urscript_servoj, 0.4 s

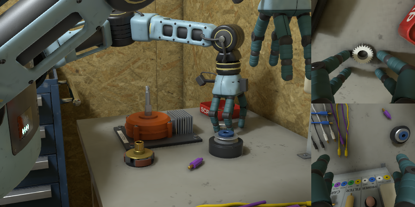R joints 132 0 -128 44 -36 99 124, 545 -61 217, 0 0 -100, 0 100 0, 112, tips 19 -66 131, 19 66 131, -19 66 131, -19 -66 131. L joints 109 40 -112 80 -74 81 83, 559 228 16, 4 -4 -100, 69 72 0, 45, tips 19 31 131, 19 -30 131, -19 -31 131, -19 31 131. Torso joints 560. Base. Camera 279 -624 313, 10 96 -26, 99 -11 -2
servoj([2.2999, -0.0071, -2.2393, 0.7605, -0.6326, 1.7331, 2.1573]) # right
rq_move(0) # right
set_thumb([0.019, -0.066, 0.131]) # right
set_index([0.019, 0.066, 0.131]) # right
set_middle([-0.019, 0.066, 0.131]) # right
set_ring([-0.019, -0.066, 0.131]) # right
servoj([1.9038, 0.7050, -1.9465, 1.4015, -1.2884, 1.4096, 1.4432]) # left
rq_move(152) # left
set_thumb([0.019, 0.031, 0.131]) # left
set_index([0.019, -0.030, 0.131]) # left
set_middle([-0.019, -0.031, 0.131]) # left
set_ring([-0.019, 0.031, 0.131]) # left
set_torso([0.560])
set_base([0.000, 0.000, 0.0000])

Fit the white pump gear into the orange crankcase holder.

servoj([2.2966, -0.0100, -2.2398, 0.7539, -0.6329, 1.7350, 2.1552]) # right
servoj([1.9056, 0.7019, -1.9576, 1.3989, -1.2821, 1.4009, 1.4404]) # left
rq_move(181) # left
set_thumb([0.019, 0.019, 0.131]) # left
set_index([0.019, -0.018, 0.131]) # left
set_middle([-0.019, -0.019, 0.131]) # left
set_ring([-0.019, 0.019, 0.131]) # left
set_base([0.000, 0.000, 0.0001])
